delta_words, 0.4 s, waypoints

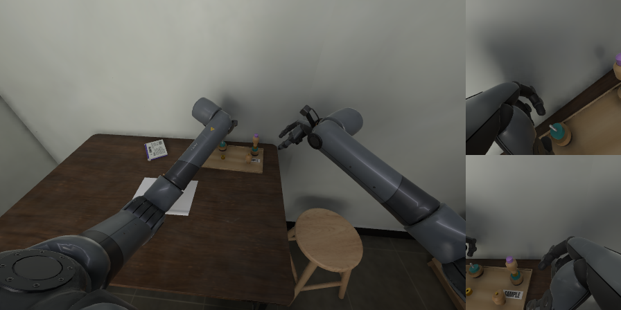R 180 410 541, -61 78 14, 32 8 94, 31, tips 17 13 124, 26 79 125, 6 44 75, -13 40 67. L -51 473 651, 2 100 8, -11 9 -99, 20, tips 17 -21 107, 26 -71 109, 6 -44 74, -13 -40 66. Base. Head 21 41. Camera 552, 0 66 75, 100 0 0

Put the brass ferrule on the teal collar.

R right 0 open 1t500500500i500500500m500500500r500500499 L left 3 up 5 near 24 ccw 20 tipright 14 open 1t500501500i500500500m500500500r500500499 B500500500 E501500
